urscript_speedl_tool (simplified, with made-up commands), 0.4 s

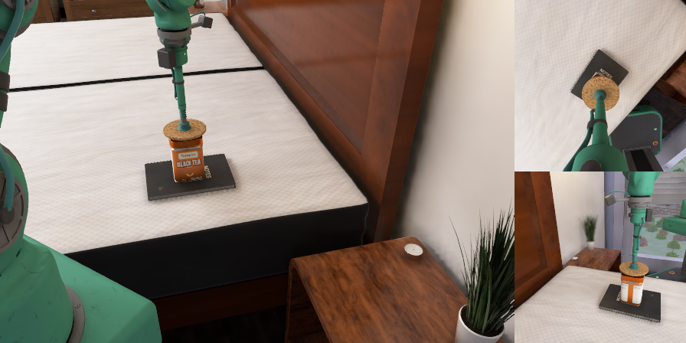R -169 491 919, 0 100 -1, 86 -1 -51, 0. Camera 674, 0 55 83, 100 0 0

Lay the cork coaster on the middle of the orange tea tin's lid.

speedl(in_tool([0.002, -0.008, 0.027, 0.00, 0.00, 0.00]), a=5)
rq_move(255)
